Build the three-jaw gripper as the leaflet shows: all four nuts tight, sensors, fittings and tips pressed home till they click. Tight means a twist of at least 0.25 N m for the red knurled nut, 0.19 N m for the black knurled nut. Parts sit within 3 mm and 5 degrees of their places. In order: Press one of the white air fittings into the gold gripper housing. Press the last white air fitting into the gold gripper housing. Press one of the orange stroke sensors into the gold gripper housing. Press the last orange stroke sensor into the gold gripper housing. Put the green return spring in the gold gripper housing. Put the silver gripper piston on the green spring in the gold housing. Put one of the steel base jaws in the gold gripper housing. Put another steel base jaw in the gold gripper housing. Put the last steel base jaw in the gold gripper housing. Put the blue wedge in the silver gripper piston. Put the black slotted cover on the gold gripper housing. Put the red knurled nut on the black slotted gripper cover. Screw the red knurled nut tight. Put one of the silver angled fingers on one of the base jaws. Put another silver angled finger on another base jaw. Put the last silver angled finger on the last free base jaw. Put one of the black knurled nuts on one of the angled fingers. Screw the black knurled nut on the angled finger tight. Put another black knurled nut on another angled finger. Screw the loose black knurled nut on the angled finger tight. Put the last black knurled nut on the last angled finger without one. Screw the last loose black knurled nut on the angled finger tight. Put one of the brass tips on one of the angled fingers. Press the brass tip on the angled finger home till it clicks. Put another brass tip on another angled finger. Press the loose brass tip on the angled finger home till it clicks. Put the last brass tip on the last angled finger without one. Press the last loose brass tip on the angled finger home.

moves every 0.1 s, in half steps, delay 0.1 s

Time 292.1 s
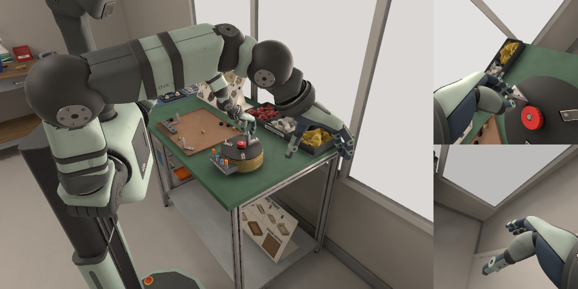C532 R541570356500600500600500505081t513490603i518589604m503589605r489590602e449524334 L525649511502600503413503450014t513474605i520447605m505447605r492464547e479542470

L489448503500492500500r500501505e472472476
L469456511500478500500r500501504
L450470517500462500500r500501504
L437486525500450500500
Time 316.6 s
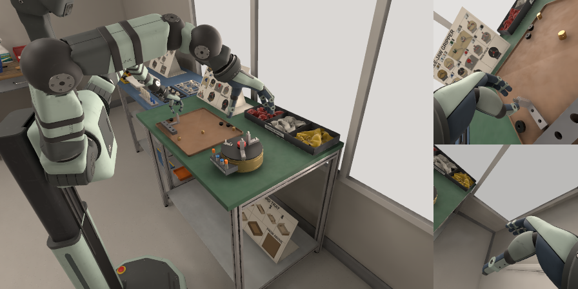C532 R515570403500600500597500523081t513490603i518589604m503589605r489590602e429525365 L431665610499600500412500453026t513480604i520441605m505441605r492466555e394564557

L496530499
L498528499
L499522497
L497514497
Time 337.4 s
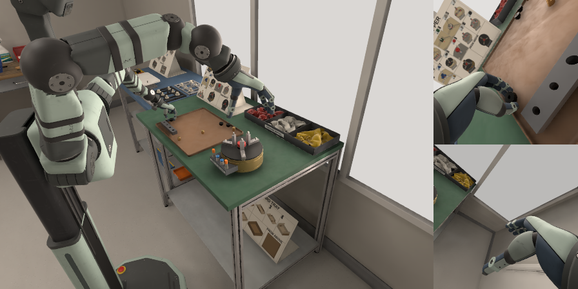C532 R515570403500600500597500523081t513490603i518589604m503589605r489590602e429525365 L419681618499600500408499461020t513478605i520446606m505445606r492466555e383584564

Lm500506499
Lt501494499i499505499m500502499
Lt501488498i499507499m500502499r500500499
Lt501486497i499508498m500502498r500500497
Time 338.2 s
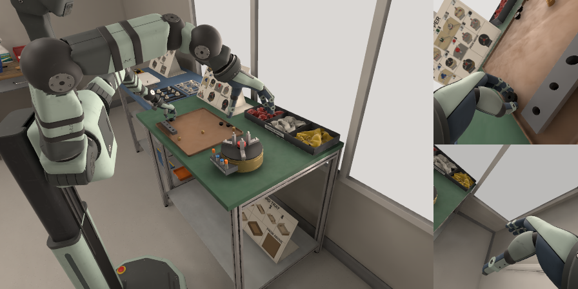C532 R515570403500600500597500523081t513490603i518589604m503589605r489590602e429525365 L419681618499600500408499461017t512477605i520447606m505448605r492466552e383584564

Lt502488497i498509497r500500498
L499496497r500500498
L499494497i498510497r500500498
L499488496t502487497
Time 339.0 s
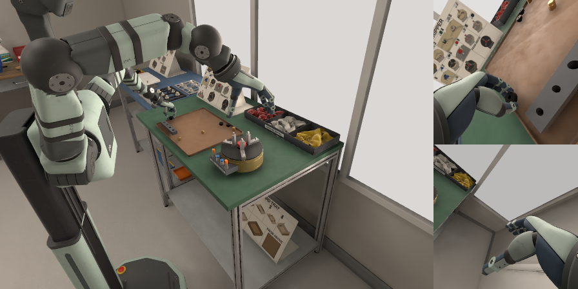C532 R515570403500600500597500523081t513490603i518589604m503589605r489590602e429525365 L419678618499600500408499461016t512477605i521448606m505448605r492465548e383581563

L506458489500494500500t503486496
L522460478501486498500i498511496r500499500
L540466463500474500500t503485496r500499500
L556472451500464500500m500505498e545438473
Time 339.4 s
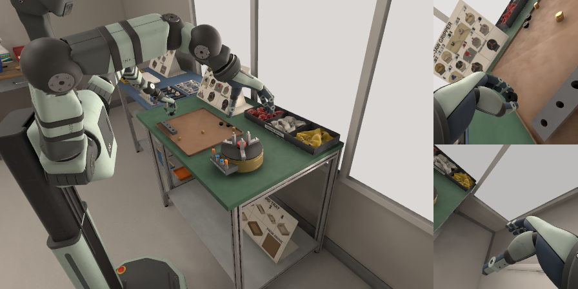C532 R515570403500600500597500523081t513490603i518589604m503589605r489590602e429525365 L423670615500600500412500453016t512477605i521448606m505449605r491465547e387572561

L566480442500460500500e549444468
L569484439500458500500e554454465
L563490443500460500500e555468468
L559494448500464500500e554480470
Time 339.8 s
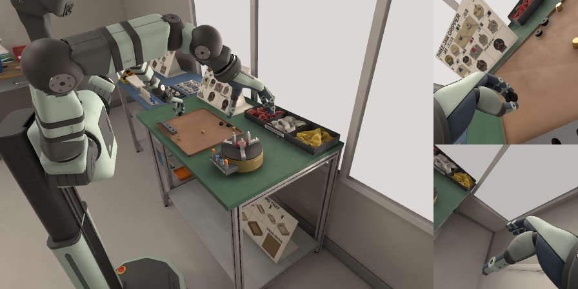C532 R515570403500600500597500523081t513490603i518589604m503589605r489590602e429525365 L437666603500600500430500429016t512477605i521448606m505449605r491464547e398560555

L548498457500470500500e549490474
L537508466500476500500e542502482
L525516475500482500500
L513516485i497511496m500503499
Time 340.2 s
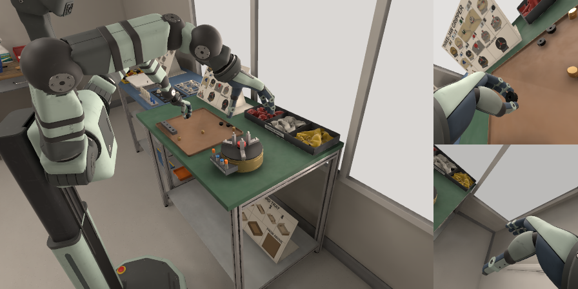C532 R515570403500600500597500523081t513490603i518589604m503589605r489590602e429524365 L447667595500600500447500416016t512477605i521448606m505449605r491464547e408557549

L504514493500496500500
L501506496
L499500497
hold
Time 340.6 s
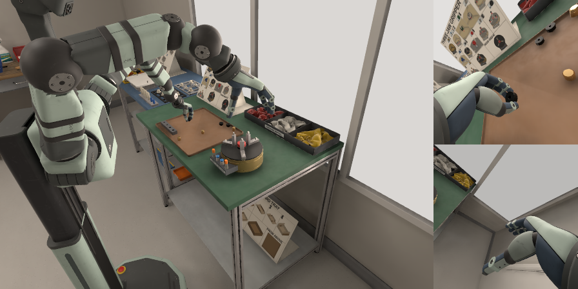C532 R515570403500600500597500523081t513490603i518589604m503589605r489590602e429524364 L449670594500600500449500414016t512477605i520448606m505449605r491464547e411559549

hold
B500501498
B499505490
B499511480
B499517469
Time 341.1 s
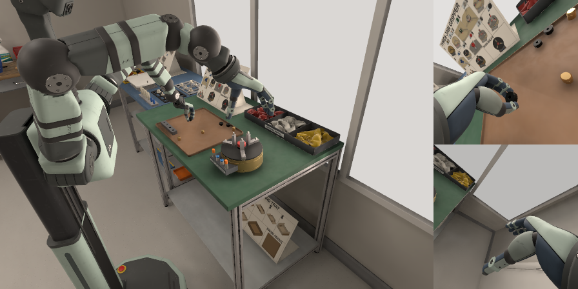C532 R514570401500600500598500521081t513490603i518589604m503589605r489590602e427524365 L452670593499600500447500415016t512477605i520448606m505449605r491464547e412559549

B498522459
B498526450
B498531442
B498534435
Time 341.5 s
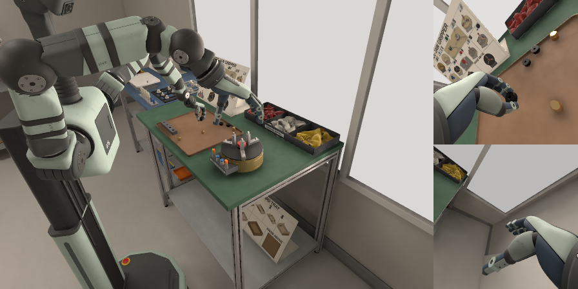C532 R504570391500600500600500505081t513490603i518589604m503589605r489590602e412524369 L472670591500600500435500424016t512477605i520448606m505449605r491464547e427559553

B498537430
B498539425
B498541423
B498541422
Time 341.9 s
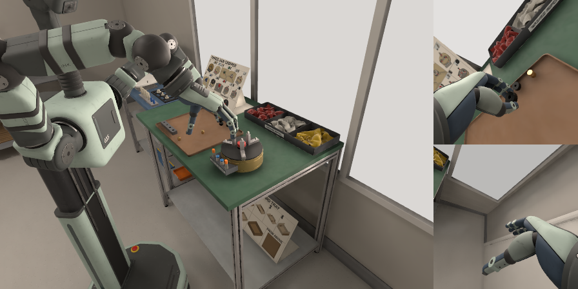C532 R489570381500600500599500486081t513490603i518589604m503589605r489590602e397524375 L497670583500600500421500438016t512477605i520448606m505449605r491464547e443559555

B498542421
B498540424
B498538427
B498536430
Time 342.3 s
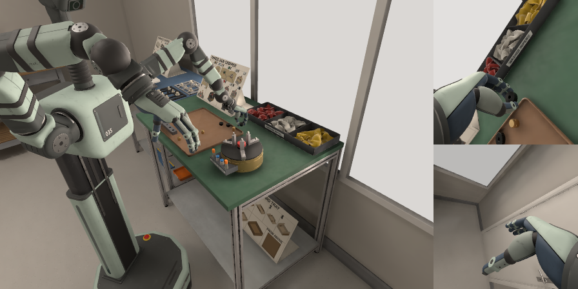C532 R469570373500600500593500463081t513490603i518589604m503589605r489590602e379524389 L525670567500600500409500459016t512477605i520448606m505449605r491464547e465560553

B498533438
Lt501485496i499512496 B498529445
B499525453
B499520462
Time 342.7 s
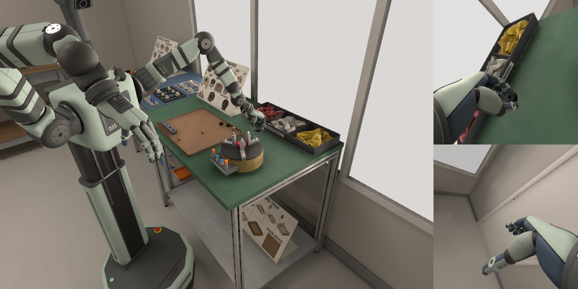C532 R453570370500600500584500446081t513490603i518589604m503589605r489590602e366525403 L543670551500600500403500476016t512477605i520448606m505449605r491464547e483559547

B499514472
B499509483
Lt504486496 B499504493
hold
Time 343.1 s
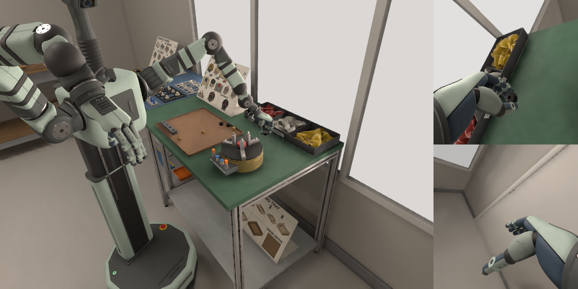C532 R447570370500600500580500440081t513490603i518589604m503589605r489590602e361525410 L550670543500600501401500483016t511477605i521448606m505448606r491464547e491559543

hold
hold
hold
L498490499
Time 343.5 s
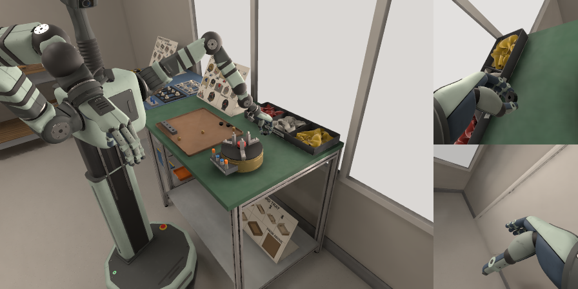C532 R446570369500600500580500440081t513490603i518589604m503589605r489590602e361524410 L549670543500600501401500483016t511477605i521448606m505449606r491464547e491559543

L496478499500496500500
L493464496500490500500
L489454488500482500500
L485446480500470500500t505485496i497512496
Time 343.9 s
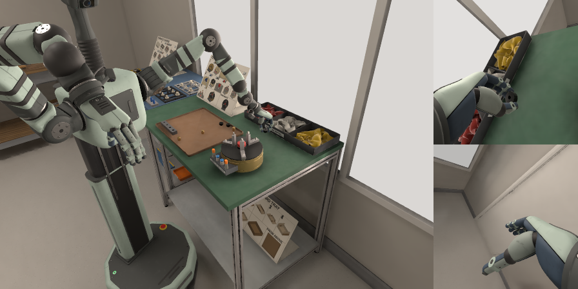C532 R446570370500600500580500440081t513490603i518589604m503589605r489590602e361524410 L549665542500600500402500478016t511477605i521448606m505449606r491464547e489556542

L484440473500458500500
L479434468502450501500
L478430465502444501500
L478430465500444500500
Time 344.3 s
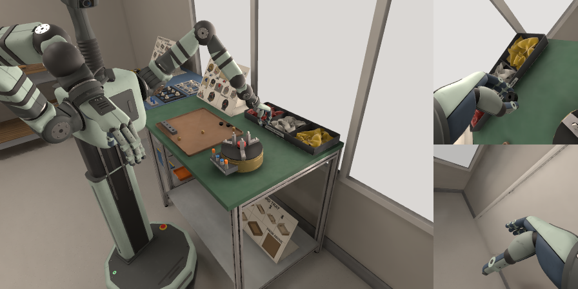C532 R446570370500600500580500440081t513490603i518589604m503589605r489590602e361524410 L546651536500600500415500448016t513477605i521448606m505449605r491464547e485547533

L476432465500442500500
L474446464500440500500
L475462460500436500500
L476482458501432503500
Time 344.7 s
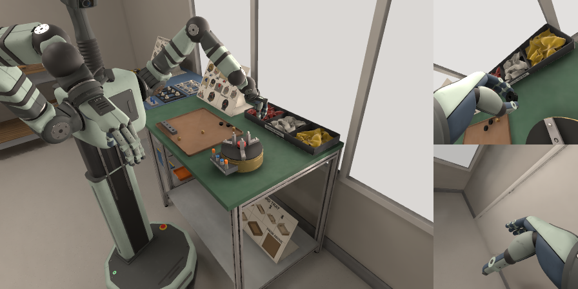C532 R446570370500600500580500440081t513490603i518589604m503589605r489590602e361524411 L541638528501600500446500416016t513477605i521448606m505449605r491464547e480542522

L476498458501434503500t502485496m501502499
L475508460499436502500
L476518465500442500500
L484540480500462500500
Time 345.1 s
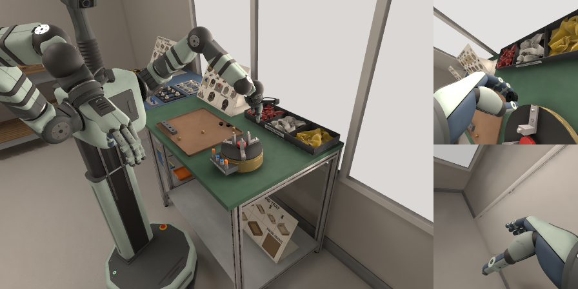C532 R446570369500600500580500440081t513490603i518589604m503589605r489590602e361524411 L536638519500600500492500400016t513477605i521448606m506449605r491464547e482548509

L491562491500482500500
L496564499
L497552501
L497534501498500499500
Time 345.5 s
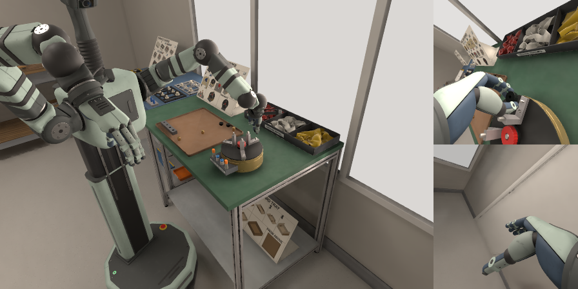C532 R446570369500600500580500440081t513490603i518589604m503589605r489590602e361524411 L535651516500600501505501400016t513477605i521448606m506449605r491464547e487558505

L497518503
L497506501500500500500
hold
hold
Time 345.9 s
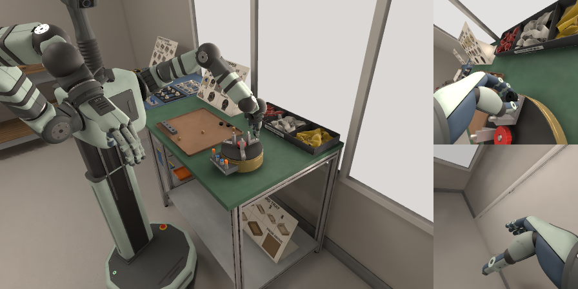C532 R446570369500600500580500440081t513490603i518589604m503589605r489590602e361524411 L535655516500600501506501400016t513477605i521448606m506449605r491464547e488562505

L499498502
hold
L496502505
L496506507
L496508505
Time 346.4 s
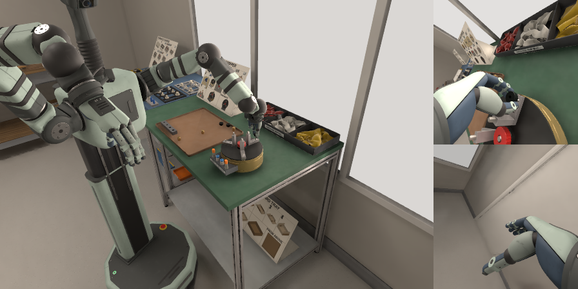C532 R446570369500600500580500440081t513490603i518589604m503589605r489590602e361524411 L535655517500600501506501400016t513477605i521448606m506449605r491464547e488562505

L497510501
L497510501
L497510501
L497498501
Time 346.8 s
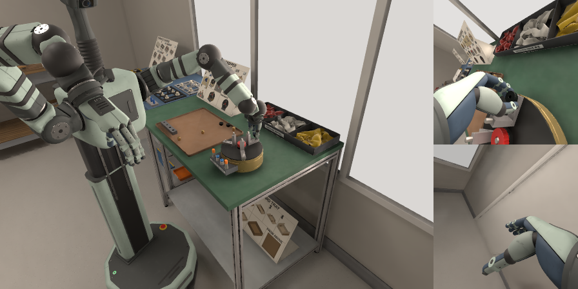C532 R446570369500600500580500440081t513490603i518589604m503589605r489590602e361524411 L535657517500600501506501400016t513477605i521448606m506449605r491464547e489563505

hold
hold
hold
hold
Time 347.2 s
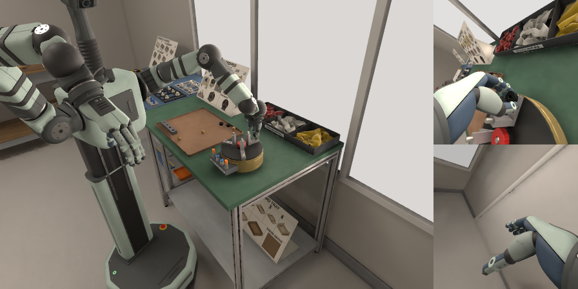C532 R446570369500600500580500440081t513490603i518589604m503589605r489590602e361524410 L535657517500600501506501400016t513477605i521448606m506449605r491464547e489563505

hold
L497498501
L497494501
L497490501
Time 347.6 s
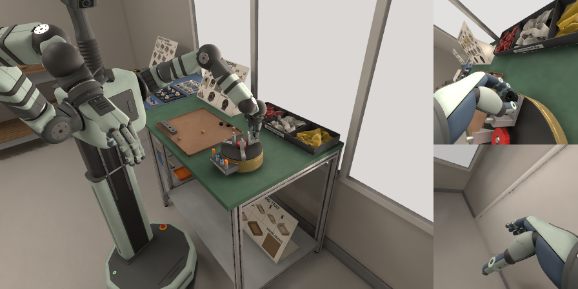C532 R446570369500600500580500440081t513490603i518589604m503589605r489590602e361524411 L535656517500600501506501400016t513477605i521448606m506449605r491464547e489563505

L497488501
L497490501
hold
hold
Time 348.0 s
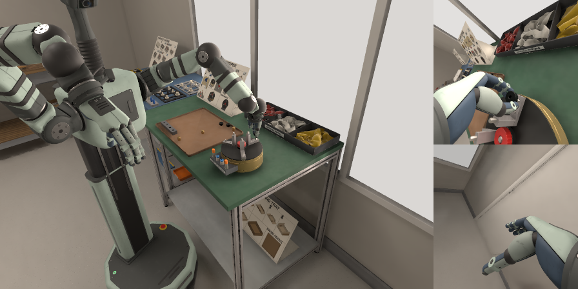C532 R446570369500600500580500440081t513490603i518589604m503589605r489590602e361524411 L535655517500600501506501400016t513477605i521448606m506449605r491464547e488561505

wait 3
L497500503
hold
Lt504486496
hold
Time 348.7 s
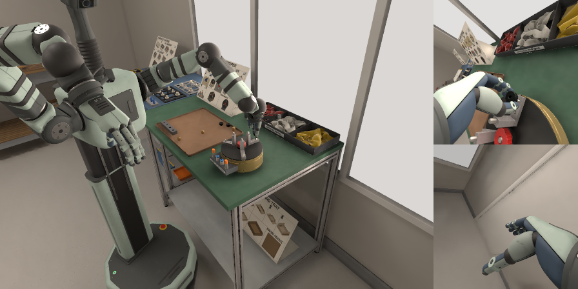C532 R446570369500600500580500440081t513490603i518589604m503589605r489590602e361524411 L535655517500600501506501400016t513477605i521448606m506449605r491464547e488562505

hold
L497500501
L498502499
L496506499
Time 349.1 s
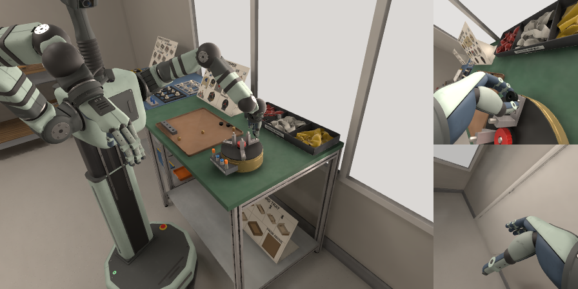C532 R446570369500600500580500440081t513490603i518589604m503589605r489590602e361524411 L535655517500600501506501400017t514477605i521448606m506449605r491464547e488562505

L496508499
L497508501
L499508502
L497508501
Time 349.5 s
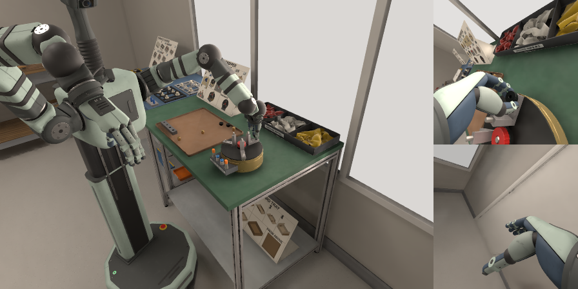C532 R446570369500600500580500440081t513490603i518589604m503589605r489590602e361524411 L534657517500600501506501400016t514477605i521448606m506449605r491464547e489563505

hold
hold
L502500501
hold
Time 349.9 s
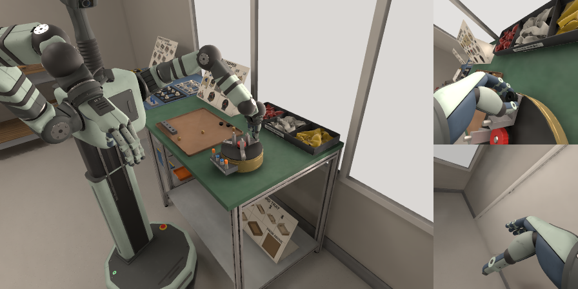C532 R446570369500600500580500440081t513490603i518589604m503589605r489590602e361524411 L534658517500600501506501400017t513477605i521448606m506448605r491464547e489564505

hold
L502496501500514500500t503487497i498511496
L504494501500530500500t503489498i498510497
L504494501501552498500t502490497i498509497m499502499
L501496503499572497500t502490498i498508498
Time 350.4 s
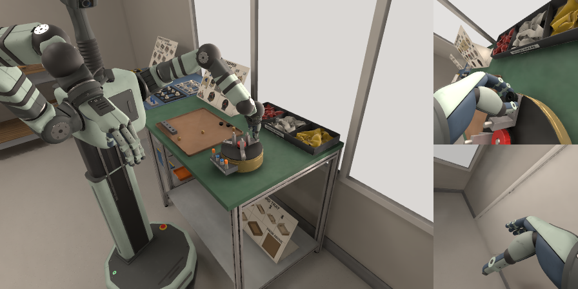C532 R446570369500600500580500440081t513490603i518589604m503589605r489590602e361524410 L534658517499600501495501400017t513478605i521448606m506448605r491464547e488562505

L501496503498590499500t502491498i499507498m499501500r500500501
L502496501500604500500t502492498
L500496500500610500500r500501502
L499496502498610499500i499506498
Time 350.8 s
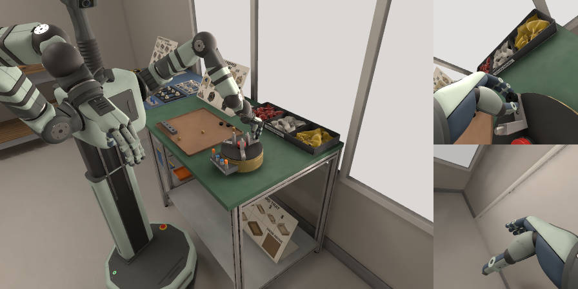C532 R446570369500600500580500440081t513490603i518589604m503589605r489590602e361524411 L535658517500600501435501424018t512479605i521448606m505449606r491464548e485552511

L497498501498604499500
L497496501501596498500r500500501
L497496501501592498500t501491498i498508497
L498496499500592500500t501490498i498508498m500503498r500500499
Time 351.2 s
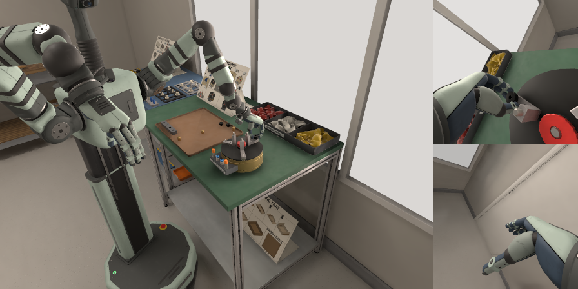C532 R446570370500600500580500440081t513490603i518589604m503589605r489590602e361524410 L535658517500600501400500491018t513478605i521448606m505449606r491465549e484546528

L498498499500598500500t501489498
L499498502500604500500i498509497m500503498r500499498
L499496502499608502500t500489498
L497498501499612502500t499491497i499509497m500502499
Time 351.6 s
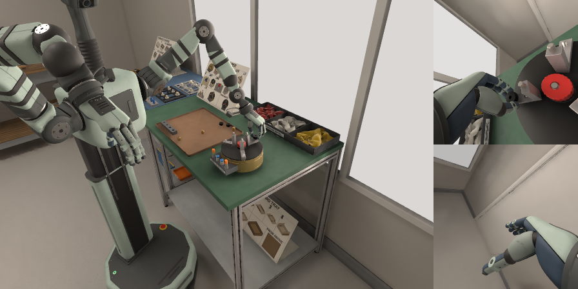C532 R446570370500600500580500440081t513490603i518589604m503589605r489590602e361524410 L535658517500600501419500559017t514478605i520447606m505449605r491465548e484549546

L497498501500614500500t499492498i499508498m500501500
L497498501500612500500r500501501
L497498503502604501500t499491498
L496498505502576501500i498509497
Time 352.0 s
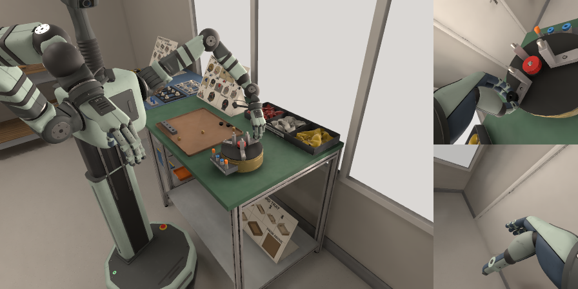C532 R446570369500600500580500440081t513490603i518589604m503589605r489590602e361524410 L535658517501600500489500599017t514478605i521447606m505449605r491464548e489559548

L496498505502544501500t499493498
Li499509497
L496498505501504503500t499495499
Lt500493499
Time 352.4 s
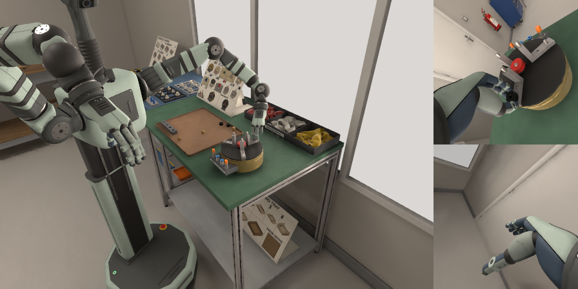C532 R446570369500600500580500440081t513490603i518589604m503589605r489590602e361524411 L535658517501600500527500596017t513477605i520446606m505448605r491465548e493565546

Lt500492498i498510497m500503498
L497498501500500500500
Lm500504499r500499499
Lm500503499
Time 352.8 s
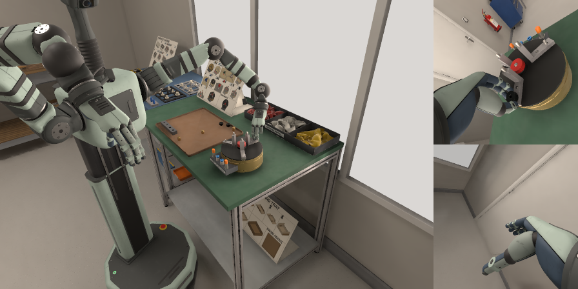C532 R446570369500600500580500440081t513490603i518589604m503589605r489590602e361524411 L535658517501600499528501596017t513476605i521446606m505448605r491465548e493566546

hold
L497498501500500500500
hold
hold
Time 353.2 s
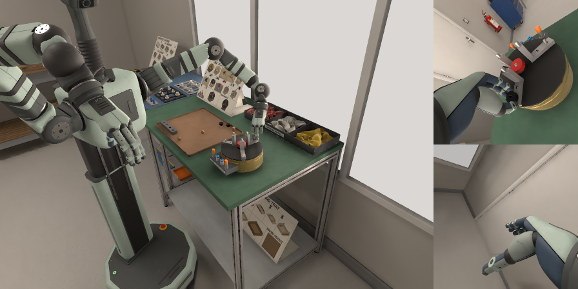C532 R446570369500600500580500440081t513490603i518589604m503589605r489590602e361524411 L535658516501600498528502596017t512477605i521446606m505449605r491464547e493566546

hold
L497498501504498501500t501493499i498508498
L497498503506496502500t500497499i499504499m500501499
L499498504504488501500t500501500i500499500m500499500
L499498504502476501500
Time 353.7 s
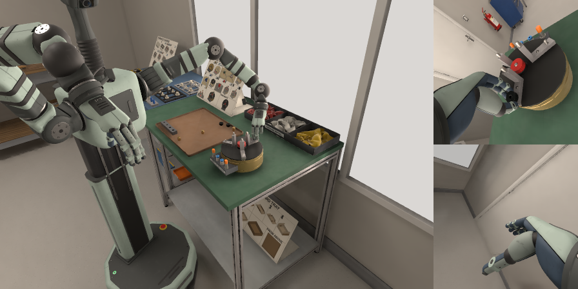C532 R446570369500600500580500440081t513490603i518589604m503589605r489590602e361524411 L535658517501600500526500597017t512477605i521446606m505448605r491464547e493565546

L497498503502456501500t500501500m500499500
L497498503502434501500t500501500i500500499
L497498501500414500500t500503500i500498500m500498500
L497498501500398500500t500506500i499494499m500494499r500501502
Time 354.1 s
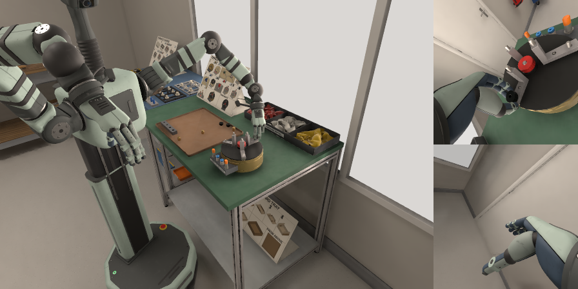C532 R446570370500600500580500440081t513490603i518589604m503589605r489590602e361524411 L535658517500600501486499599021t512478605i521444606m505445606r491464547e490559547

L496498501500392500500t500504500i499494499r500501504
L496498499500390500500t500502500i499497499m500496500r500502505
L498498499501394498500t500499500i499500500r500501505
L498498499501398498500r500501504
